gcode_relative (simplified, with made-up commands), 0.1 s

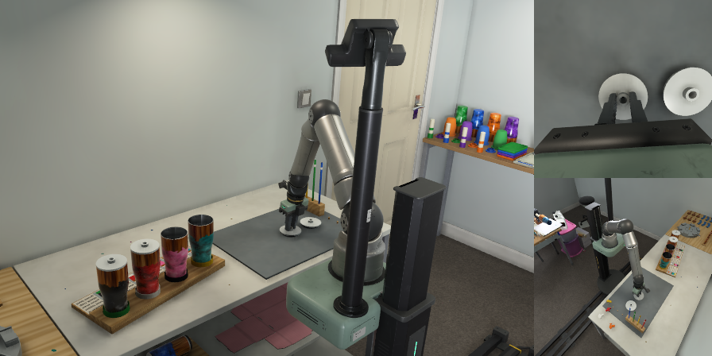R 550 -223 37, 14 0 -99, 0 -100 0, 21. Base. Camera -766 1060 986, 70 -61 -38, -65 -76 2

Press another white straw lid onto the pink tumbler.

G91 G1 X-0.6 Y0.7 Z13.9 A0.0 B0.0 C0.0 S0.0
